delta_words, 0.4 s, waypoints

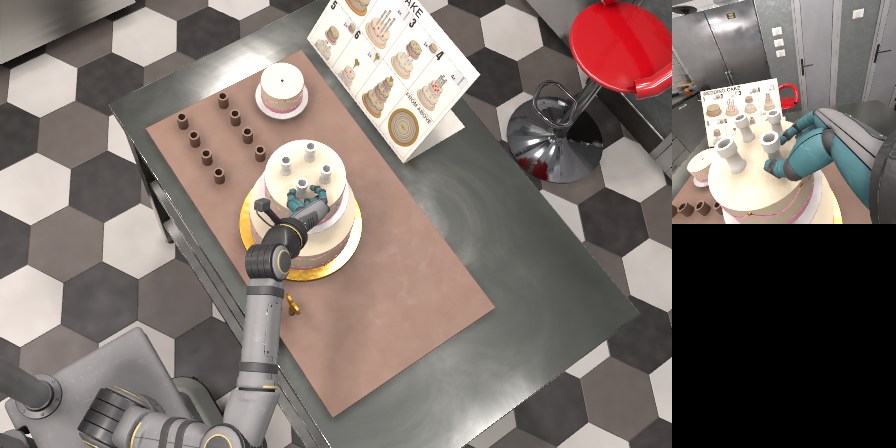R 46 1285 594, -20 58 79, 97 2 24, 16, tips 13 19 104, 14 58 105, 6 37 56. Base. Camera 1570, 8 92 38, 100 -8 0

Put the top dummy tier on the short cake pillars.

R right 2 up 6 near 8 open 1t499500500i499501500m499500506 B500500500
